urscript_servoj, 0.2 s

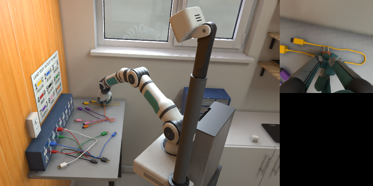R joints 14 58 65 159 -33 6, 812 -241 23, 36 -29 -89, -92 3 -38, 16, tips 0 24 109, -23 9 81, 11 12 145, 4 -8 129, -15 -9 146. Torso joints 672. Base. Camera -285 824 944, 51 -71 -48, -80 -60 5
servoj([0.2493, 1.0092, 1.1358, 2.7824, -0.5801, 0.0968])
rq_move(229)
set_thumb([0.000, 0.024, 0.109])
set_index([-0.023, 0.009, 0.081])
set_middle([0.011, 0.012, 0.145])
set_ring([0.004, -0.008, 0.129])
set_little([-0.015, -0.009, 0.146])
set_torso([0.672])
set_base([0.000, 0.000, 0.0000])

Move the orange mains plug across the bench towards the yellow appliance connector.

servoj([0.2493, 1.0140, 1.1395, 2.7738, -0.5698, 0.1041])
rq_move(230)
set_thumb([0.000, 0.028, 0.100])
set_index([-0.020, 0.007, 0.094])
set_middle([-0.005, -0.002, 0.132])
set_ring([0.009, -0.012, 0.122])
set_little([0.003, 0.002, 0.134])
